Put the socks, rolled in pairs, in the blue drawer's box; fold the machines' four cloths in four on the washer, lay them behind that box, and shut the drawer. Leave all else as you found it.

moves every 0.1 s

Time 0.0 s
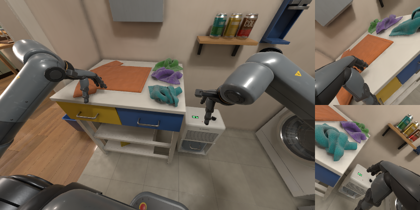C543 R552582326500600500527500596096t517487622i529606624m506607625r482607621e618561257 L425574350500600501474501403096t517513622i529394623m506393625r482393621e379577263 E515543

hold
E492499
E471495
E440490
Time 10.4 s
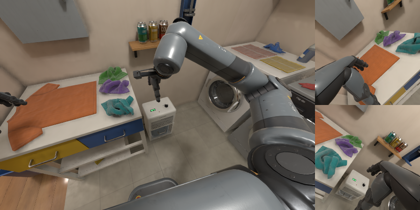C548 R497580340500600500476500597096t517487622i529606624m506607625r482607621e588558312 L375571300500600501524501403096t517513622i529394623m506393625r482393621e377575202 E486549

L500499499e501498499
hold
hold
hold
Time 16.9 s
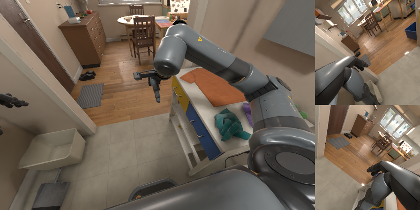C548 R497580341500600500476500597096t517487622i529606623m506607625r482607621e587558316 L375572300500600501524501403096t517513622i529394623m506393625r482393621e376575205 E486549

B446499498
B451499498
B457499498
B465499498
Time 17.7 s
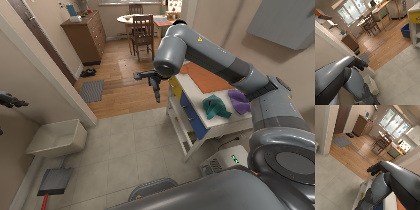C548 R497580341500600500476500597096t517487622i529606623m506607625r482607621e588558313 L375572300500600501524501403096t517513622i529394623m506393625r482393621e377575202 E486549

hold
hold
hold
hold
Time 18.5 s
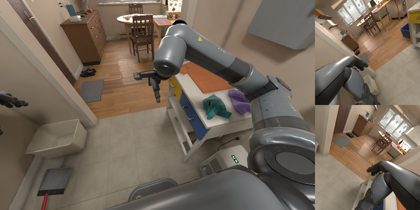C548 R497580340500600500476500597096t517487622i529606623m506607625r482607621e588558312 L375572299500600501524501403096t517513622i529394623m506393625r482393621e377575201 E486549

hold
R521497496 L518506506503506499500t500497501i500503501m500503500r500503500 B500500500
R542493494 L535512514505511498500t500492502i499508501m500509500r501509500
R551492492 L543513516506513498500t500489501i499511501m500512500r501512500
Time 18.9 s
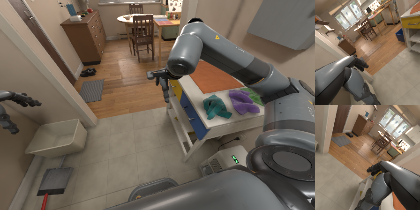C548 R508578339500600500476500597096t517487622i529606623m506607625r482607621e597556306 L385575304502600505514505401092t517508623i528400625m506399625r483399621e378578202 E486549

R550493492e545483454 L542513515506513498500t500489501i499512500m500512500r501512500
R542494494e537482455 L535513513505512498500t500489500i499511500m500512500r501512500
R534494495 L529512511504510498500t500489500i499512500m500512500r501512500
R531495495e524478456 L526510511504509498500t500489500i499512500m500512500r501512500
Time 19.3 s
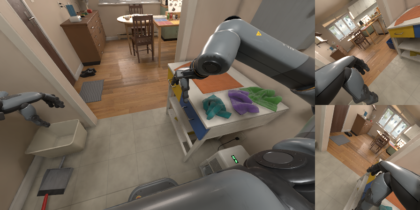C548 R526576336500600501476499597096t517487622i529606623m506607625r482607621e614548286 L400581309506599511497512401063t517494624i527415625m506414625r484414621e379581203 E486549

R531495494e517499464 L526509510505509498500t500489500i499511500m500512500r501512500
R531495495e513527475 L527509510505509499500t500490500i499512500m500512500r501512500
R532495496e509533478 L526509510504508499500t500490500i500505500m500507500r500505500
R529496497e507527480 L522508509503507498500t500491500i499505500m500505500r500505500e497493501
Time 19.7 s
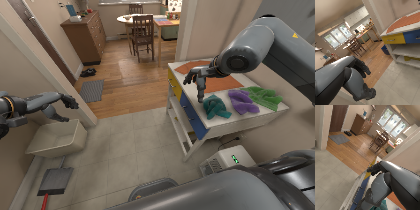C548 R539573334500600500476500597096t517487622i529606623m506607625r482607621e620554273 L411585314509598517484518403039t517482624i526426625m506426625r485426621e379583205 E486549

R523497497e504522485 L516507507503506499500t500499500i500503500m500501500r500503500e488461491
R520497497 L515506506503505499500t501490498i499510498m500506499e483434485
R520497497 L516506506502505499500t500498500i500502500m500502500e487438491
R521497498500500500500 L518506507502506499500t500490498i500504499m500503499e493456502
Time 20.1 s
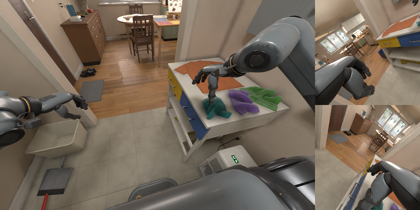C548 R549572332500600500476500597096t517487622i529606623m506607625r482607621e621564267 L419587317512597519476521405027t518475623i525432624m506430624r485429621e374562202 E486549

R531495497 L526510511504508498500t499502501i500496501m500499501e494463511
R540494494 L535513514506511497500m500499500e495475521
R530496495e498515486 L538514516506513498500e495504528
Re500504495 L540514517506514498500t500502500i500499500e497532532
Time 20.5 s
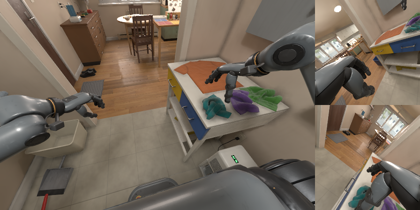C548 R561570331499600500476500597096t517487622i529606623m506607625r482607621e620573259 L434593323518596524461529413030t517477624i526429625m506429624r485429621e371553211 E486549

L540515518506514497500e500544533
L541516517507514497500e505543533
L543516516507513497500
L543514516506513498500
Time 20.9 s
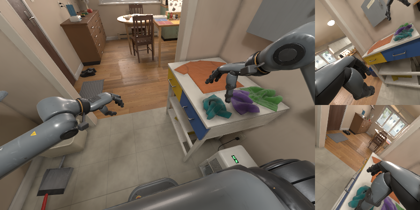C548 R561570330500600500476500597096t517487622i529606623m506607625r482607621e620573259 L452600331527592528446538425031t517477624i526429625m506429624r485429621e373571225 E486549

R501500500 L542514516506514498500
L541515516506513497500
L540516515505512497500
L540516515505512497500
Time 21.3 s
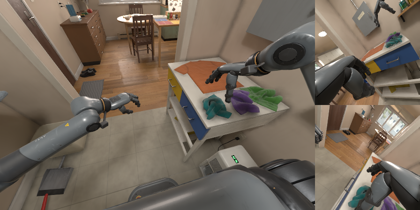C548 R562570330500600500476500597096t517487622i529606623m506607625r482607621e620573259 L471606338536589529434546440031t517477624i526429625m506429624r485429621e380583239 E486549

L541517514505511497500
L541518513504510496500
L541518512503510496500
L541519511503509496500
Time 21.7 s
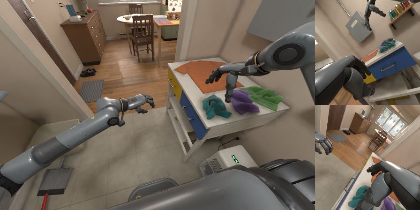C548 R562570330500600500476500597096t517487622i529606623m506607625r482607621e620573259 L489614343545585527428552454031t517477624i526429625m506429624r485429621e388589253 E486549

L541519511503508495500
L541519511503508495500
L541520511502508495500
L541520511502508496500
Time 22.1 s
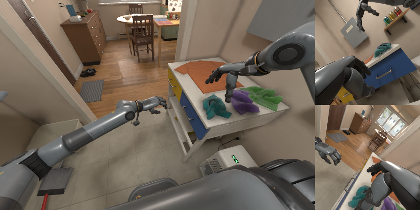C548 R562570330500600500476500597096t517487622i529606623m506607625r482607621e620573259 L508623348554581523427559465031t517477624i526429625m506429624r485429621e400592265 E486549

L540520511502508496500
L540520511502508495500
L541519510503508495500
L541519510503508496500
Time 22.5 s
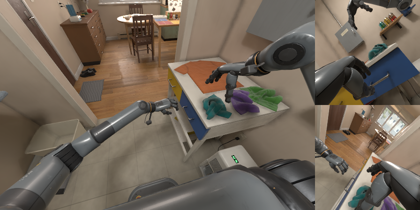C548 R562570330500600500476500597096t517487622i529606623m506607625r482607621e620573259 L526632352562576519428565476031t517477624i526429625m506429624r485429621e418599272 E486549

L541519511503508496500
L539519511503508496500
L525513506502505498500
L509505502
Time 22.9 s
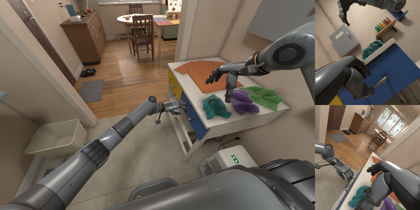C548 R561570330500600500476500597096t517487622i529606623m506607625r482607621e620573258 L540638355567572514429569485031t517477624i526429625m506429624r485429621e441601276 E486549

L499501500500500500500
hold
hold
L506505502
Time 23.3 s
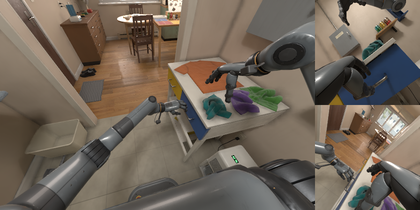C548 R562570330500600500476500597096t517487622i529606623m506607625r482607621e620573259 L540638356568572514429569485031t517477624i526429625m506429624r485429621e442600277 E486549

L512510503e515493506
L515512503e518489509
L514512503e519488509
L511511502e518490506
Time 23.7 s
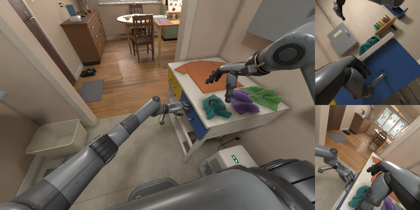C548 R562570330500600500476500597096t517487622i529606623m506607625r482607621e620573259 L546643357568572514429569485031t517477624i526429625m506429624r485429621e449597280 E486549

L508509502e517491505
L507507502e518490505
L507507501e518489504
L505505500e512493502
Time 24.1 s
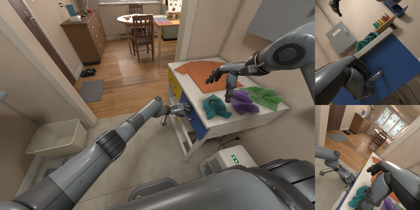C548 R562570330500600500476500597096t517487622i529606623m506607625r482607621e620573259 L549647357568572514429569485031t517477624i526429625m506429624r485429621e457592282 E486549

Le504497501
hold
Lt500497500i500503500m500502500r500503500
Lt500495500i500505500m500504500r500505500
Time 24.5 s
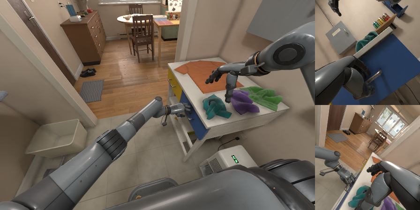C548 R562570330500600500476500597096t517487622i529606623m506607625r482607621e620573259 L550647357568572514429569485029t517476624i526431625m506430624r485430621e458591282 E486549

Lt500495500r500505500
Lt500496500i500505500m500504500r500505500
Lt500496500i500505500m500504500r500505500
Lt500496500i500505500m500504500r500505500
